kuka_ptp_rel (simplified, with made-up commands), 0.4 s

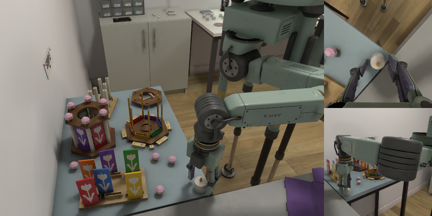R joints -87 99 87 125 80 87 132, 586 156 38, 0 0 -100, -17 98 0, 54. Torso joints 618. Base. Camera 958 420 617, -53 -61 -59, -76 66 -1

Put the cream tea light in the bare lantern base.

PTP_REL {A1 -0.09, A2 -0.24, A3 0.70, A4 0.47, A5 1.05, A6 -0.53, A7 -0.30}
GRIP(14.2)
